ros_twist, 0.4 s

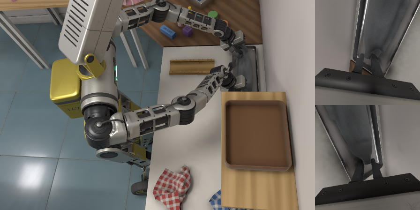R 610 24 31, 56 -12 -82, 80 -17 57, 22. L 663 265 31, 56 -12 -82, -80 18 -57, 22. Base. Camera 342 -597 1222, -10 47 -88, 98 -11 -17

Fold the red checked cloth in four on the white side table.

right_twist: {linear: {x: -0.015, y: -0.016, z: 0.023}, angular: {x: 0.00, y: 0.00, z: 0.00}}
right_gripper: {position: 0.022}
left_twist: {linear: {x: -0.007, y: 0.019, z: 0.024}, angular: {x: 0.00, y: 0.00, z: 0.00}}
left_gripper: {position: 0.022}
cmd_vel: {linear: {x: 0.000, y: 0.000}, angular: {z: 0.000}}
